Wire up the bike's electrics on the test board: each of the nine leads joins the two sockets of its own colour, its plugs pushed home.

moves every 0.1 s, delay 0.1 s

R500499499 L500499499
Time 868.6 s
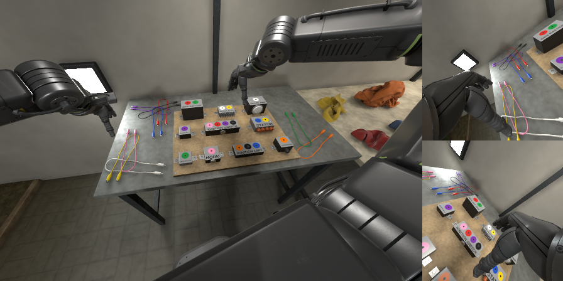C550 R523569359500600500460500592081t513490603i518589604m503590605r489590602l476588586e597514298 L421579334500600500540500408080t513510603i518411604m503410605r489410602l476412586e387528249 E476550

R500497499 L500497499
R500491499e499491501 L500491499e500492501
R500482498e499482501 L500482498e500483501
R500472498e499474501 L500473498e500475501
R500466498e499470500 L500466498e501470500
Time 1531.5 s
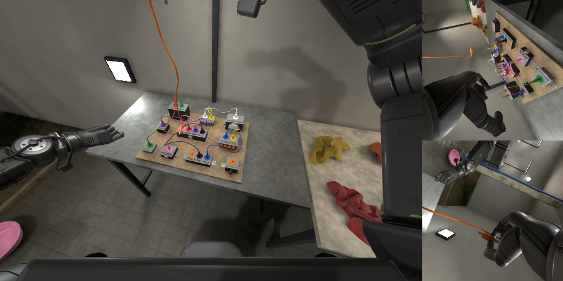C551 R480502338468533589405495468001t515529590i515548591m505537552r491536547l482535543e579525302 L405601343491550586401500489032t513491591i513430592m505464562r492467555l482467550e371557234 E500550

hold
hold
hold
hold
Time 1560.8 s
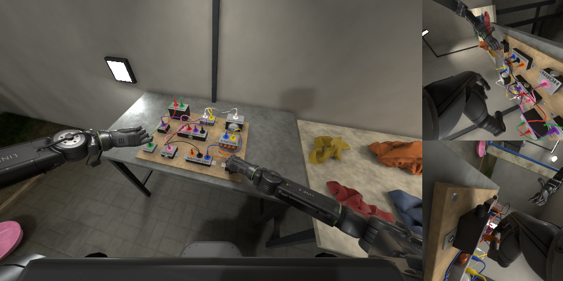C551 R526642341491536593400494492000t510531589i515548592m505537552r491536547l482535543e607604256 L436601341513550586401500515031t513491592i513431592m506463562r492466555l482467550e372551249 E500550

hold
R504507501
R505508501
R505509501
R505510501
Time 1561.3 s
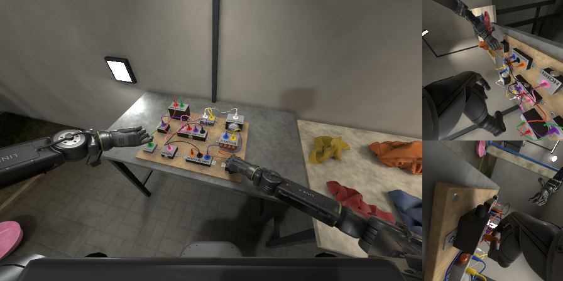C551 R526642341491536593400494493000t510532589i515549592m505537552r491536547l482535543e607604256 L436601341513550586401500515031t513491592i513431592m506463562r492466555l482467550e372551249 E500550

R503508501
hold
hold
hold
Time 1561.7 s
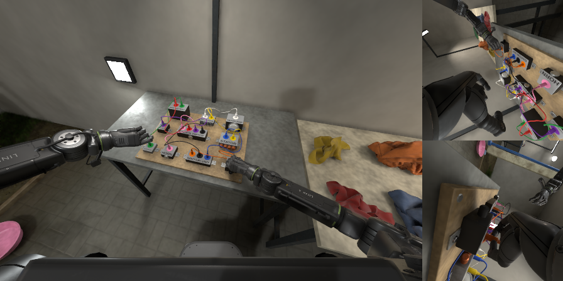C551 R526643341491536593400493493000t510532589i515549592m505537552r491536547l482535543e606605256 L436601341513550586401500515031t513491592i513431592m506463562r492466555l482467550e372551249 E500550

R502503500t508521485i506476481r500501499
R501500500t507518489i505479485m500501500
R500498499t507514492i504483489l500500499
R501497499t505509495i502487493
R501496499t504508496i502490495
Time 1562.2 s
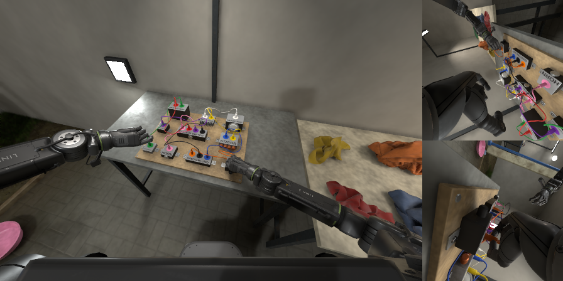C551 R526642340491537593400494493000t512531590i515548592m505538552r492536547l482535542e607604256 L436601341513550586401500515031t513491592i513431592m506463562r492466555l482467550e372551248 E500550

R501496499t503506497i501491496
Rt502505498i500492496l500500501
R501497500t501505498i500493497
R501497500501500500500t501505498i501494497
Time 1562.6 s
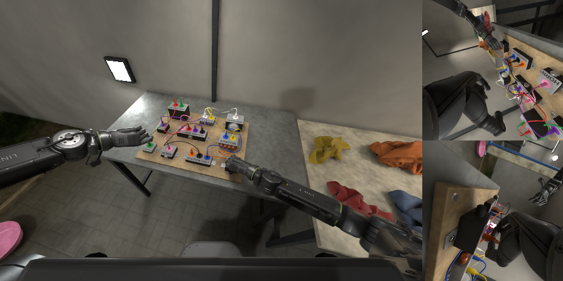C551 R526642340491537593400494493001t513529590i516548592m505538552r492536546l481535542e607603256 L436601341513550586401500515031t513491592i513431592m506463562r492466555l482467550e372551248 E500550

Rt500504498i500494497
R501498499m500499501r500500501
Rr500499501l501500501
Ri501495498m500499502
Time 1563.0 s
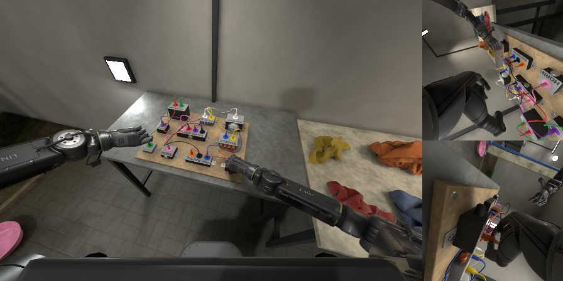C551 R526641340491536593400494493002t514529590i515548592m505538553r492536547l481535543e607603256 L436601340513550586401500515031t513491592i513431592m506463562r492466555l482467550e372551248 E500550

Rt500502499i501497499m500500501
Rt500501500i500499500m500501499r500501499l499500499
Rt500499500i500501500r500501499
Rt500498500i500502500
Rt500498499i500502499
Rt499497499i499503499
Rt499492501i498509499m500499504r500499503l501500501
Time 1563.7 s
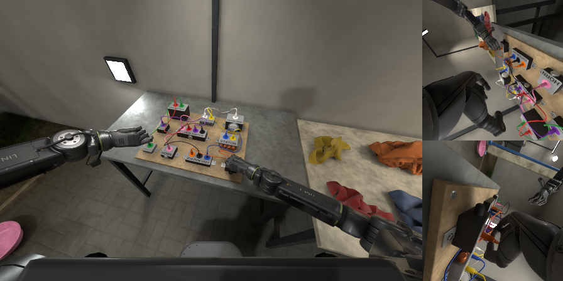C551 R526641340491536593400494493006t514526590i515551592m505538552r492536547l481535542e607603256 L436601340513550586401500515031t513491592i513431592m506463562r492466555l482467550e372551248 E500550

Rt499488501i498513500m500500505l501499504
Rt499485501i498516499m500500505r500498506l502497504
Rt499483507i498517506m500500505r500500504l501499503
Rt500484511i499517512m500499504
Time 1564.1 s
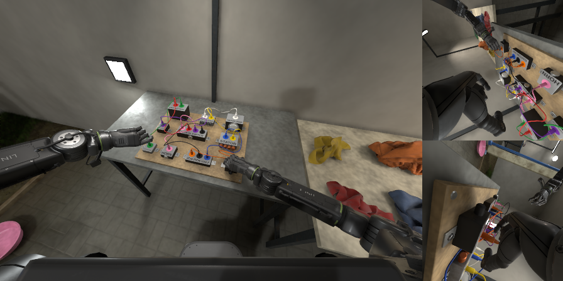C551 R526641340491536593400494493030t513510593i513569593m505538558r492535552l482533546e607603256 L436601340513550586401500515031t513491592i513431592m506463562r492466555l482467550e372551248 E500550

Rt500483511i500515512m500499504r500500502l500500501
Rt501485506i501511506l500500501
Rt500490501i501508500l500500501
Rr500500501l500500501
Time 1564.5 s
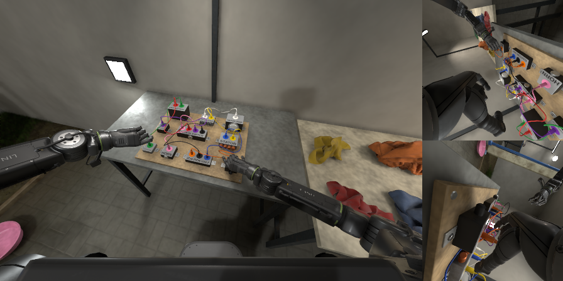C551 R526641340491536593400494493058t513491604i513587604m505537562r492535554l482533548e607603256 L436601340513550586401500515031t513491592i513431592m506463562r492466555l482467550e372551248 E500550

Rl500500501
Rr500499501l500500501
Ri500503499l500500501
hold
Rr500500501
Rl501500501
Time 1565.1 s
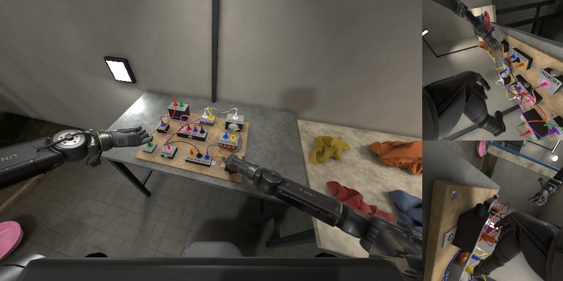C551 R526641340491536593400494493060t513490603i513588604m505537562r492534556l482533549e607603256 L436601340513550586401500515031t513491592i513431592m506463562r492466555l482467550e372551248 E500550

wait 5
R501496496
R502489491
R505478485499498500500
R510467481499496499500
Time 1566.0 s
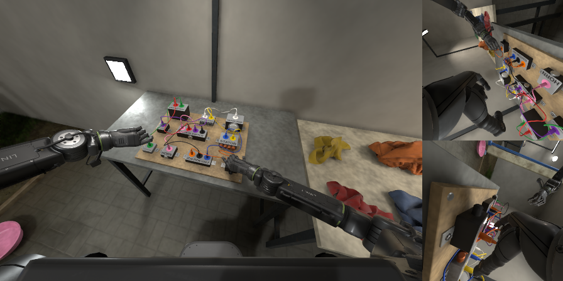C551 R526638338491536593400494492060t513490603i513588604m505537562r492534556l482533550e609601255 L436601340513550586401500515031t513491592i513431592m506463562r492466555l482467550e372551248 E500550

R517457479498494499500
R525450478497492498500
R533447478496490498500
R539448479496489498500
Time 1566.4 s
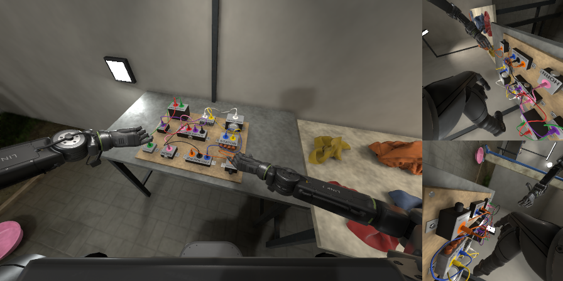C551 R533623331484539591401496484060t513490603i513588604m505537562r492534556l482533550e621582255 L435601340513550586401500515031t513491592i513431592m506463562r492466555l482467550e372551248 E500550

R543452480496487498500
R547457481496487498500
R549462482496487497500
R549469483495487497500
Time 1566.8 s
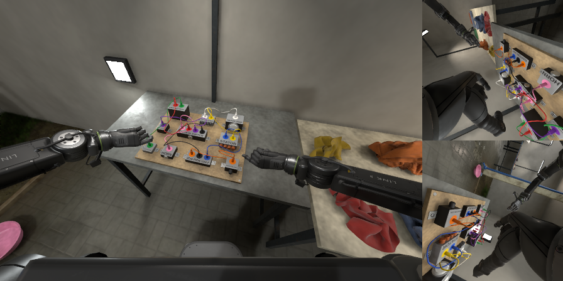C551 R547609325472543586404498470060t513490603i513588604m505537562r492534556l482533550e628559246 L435601340513550586401500515031t513491592i513431592m506463562r492466555l482467550e372551248 E500550

R546475484495487496500
R536482488495488496500
R526488492497490497500
R514493496498494498500
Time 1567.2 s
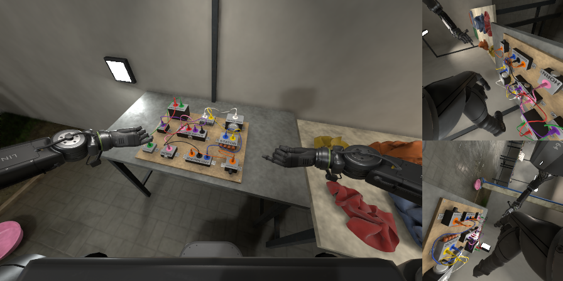C551 R559602321463549579409500458060t513490603i513588604m505537562r492534556l482533550e629554236 L435601341513550586401500515031t513491592i513431592m506463562r492466555l482467550e371551248 E500550

R507497498499497499500
hold
hold
R500499499
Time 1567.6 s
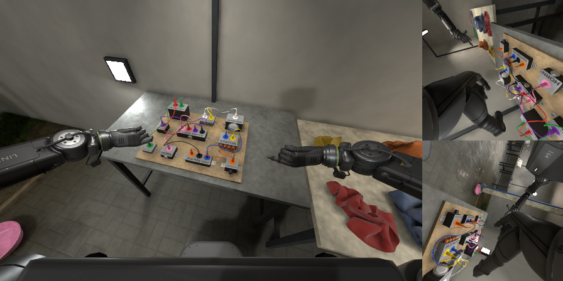C551 R561601320461550578411500455060t513490603i513588604m505537562r492534556l482533550e630554236 L435601341513550586401500515031t513491592i513431592m506463562r492466555l482467550e371551248 E500550

hold
hold
hold
hold
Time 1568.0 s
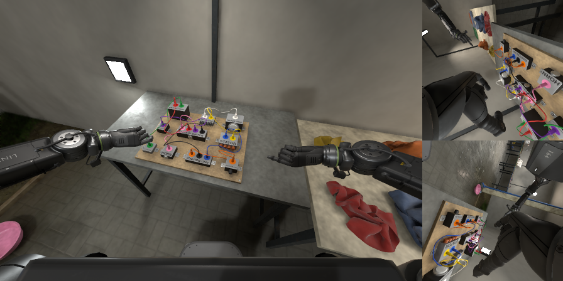C551 R560601320461550578410500455060t513490603i513588604m505537562r492534556l482533550e630554236 L435601341513550586401500515031t513491592i513431592m506463562r492466555l482467550e371551248 E500550

hold
hold
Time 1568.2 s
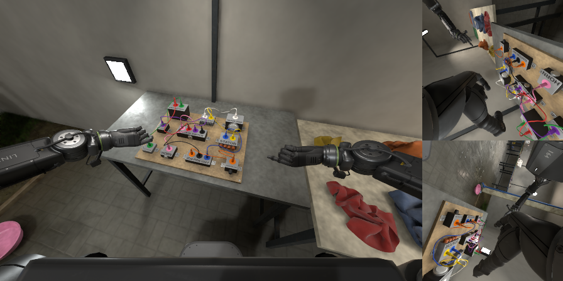C551 R560601320461550578410500455060t513490603i513588604m505537562r492534556l482533550e630554236 L435601341513550586401500515031t513491592i513431592m506463562r492466555l482467550e371551248 E500550

hold
hold
hold
hold
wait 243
done
